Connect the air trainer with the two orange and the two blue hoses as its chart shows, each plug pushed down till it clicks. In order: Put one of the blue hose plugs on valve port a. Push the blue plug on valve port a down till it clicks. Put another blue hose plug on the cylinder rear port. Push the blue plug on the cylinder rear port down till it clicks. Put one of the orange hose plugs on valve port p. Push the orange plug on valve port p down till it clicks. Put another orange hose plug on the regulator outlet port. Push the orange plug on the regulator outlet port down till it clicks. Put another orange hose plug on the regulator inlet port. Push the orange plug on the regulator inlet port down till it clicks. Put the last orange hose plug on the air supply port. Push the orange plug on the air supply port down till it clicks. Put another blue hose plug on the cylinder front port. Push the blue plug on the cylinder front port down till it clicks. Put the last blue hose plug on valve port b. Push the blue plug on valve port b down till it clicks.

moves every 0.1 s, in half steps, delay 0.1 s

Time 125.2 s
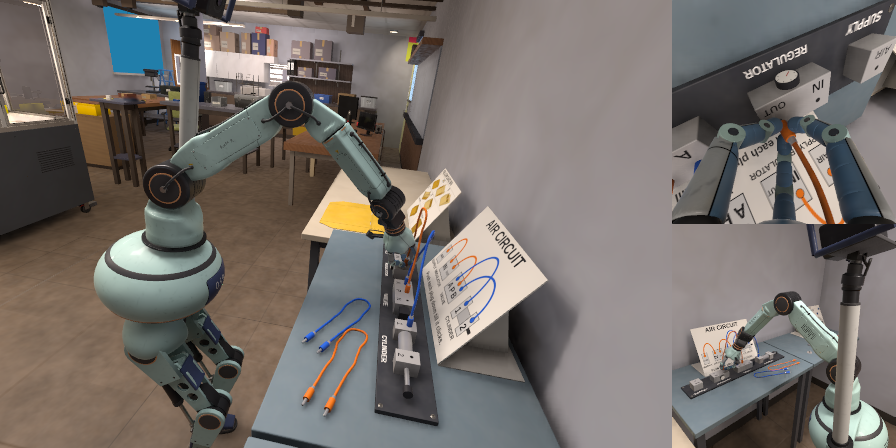C524 R568632468540587530572450549011t500489645i512507646m487508646e477521450

R500486500499500497500m498502500
R498482499497500496500
R497482496496502498500m501500500
Rt500498501i502501500m501499500
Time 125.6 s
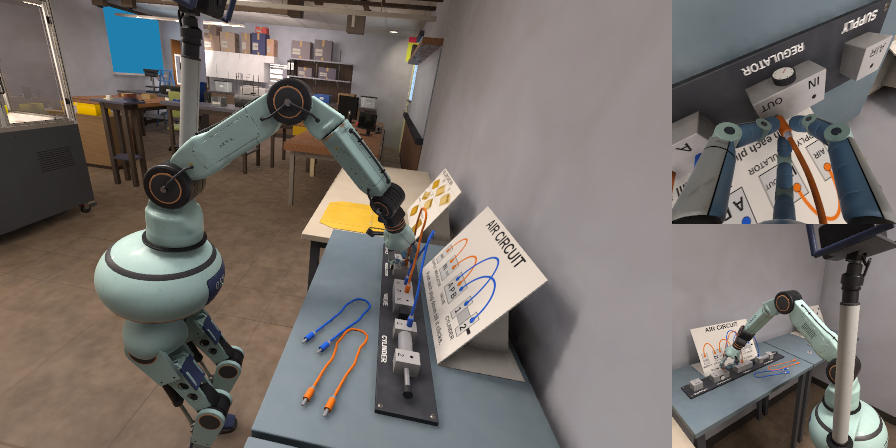C524 R568629468541586529571449549016t500486645i513508646m485510646e476519450

Rt500497501m500499500
Rt500497501
Rt500503500i497498500m504497500
Rt500504500
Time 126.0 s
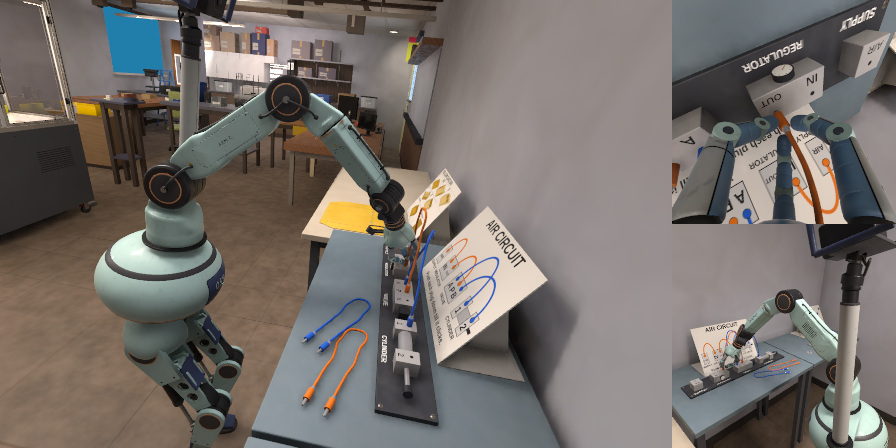C524 R568628468542586528571450549018t500483646i515509646m485509646e475518451

Rt500504500
Rt500501500i498498499m503499499
Rt500507497i491494495m510494495
Rt500510494i486492492m514492491
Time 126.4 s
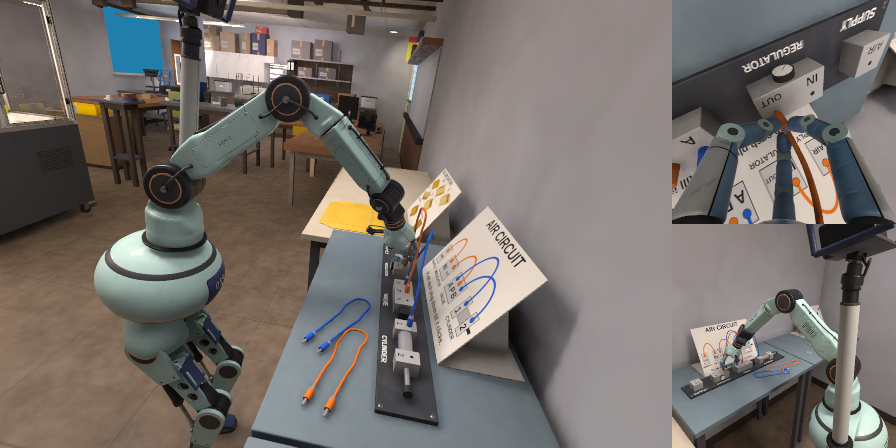C524 R568628468542586528571450549010t500487646i512507646m489507647e475518451

Rt500512494i484491491m516491490
Rt500512493i484491490m517491489
Rt500512494
R500504500i484492490
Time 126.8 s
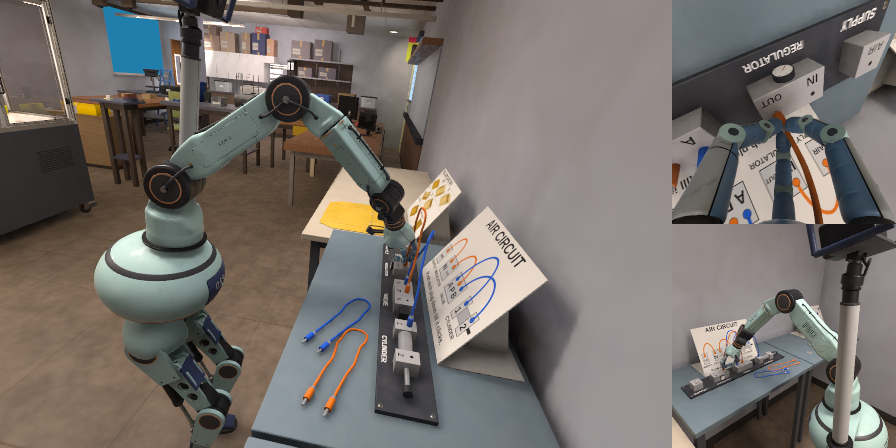C524 R568628468542586528571450549005t500489645i510505645m490504645e475518451

R500512500
R500516500t500513493i483491489m518491488
R499522502t500514492i481489487m520489486
R499526502t500515491i478487485m522487484
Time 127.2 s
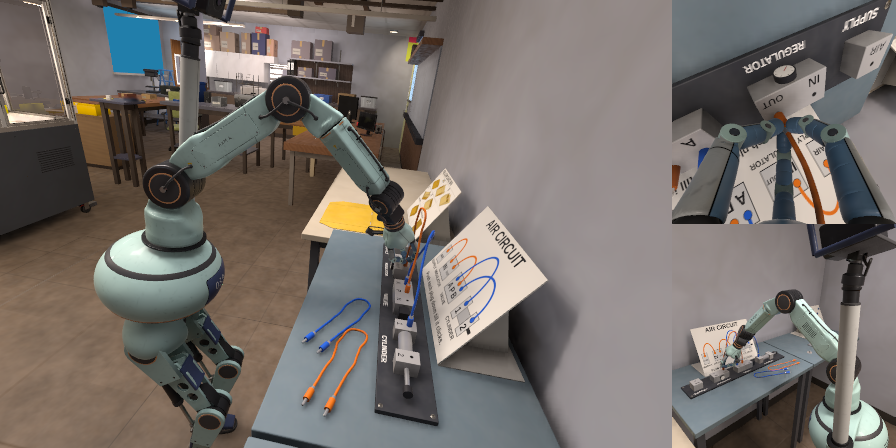C524 R568629468542586528571449549005t500491645i510506645m491506645e475518451

R500528500t500515491i478487484m523487483
R500522500
hold
hold
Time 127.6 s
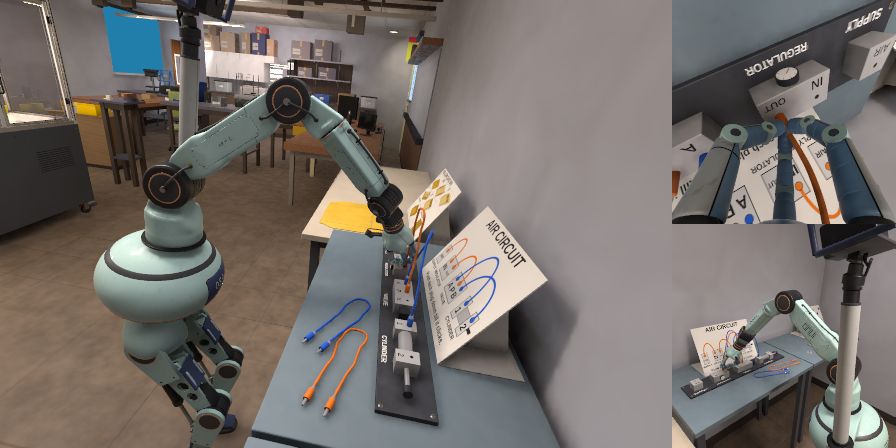C524 R567630467542586528571449549004t500493644i510507645m491507645e476519450

R501518503
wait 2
R502516501
hold
R502514501
R502512501m522486484
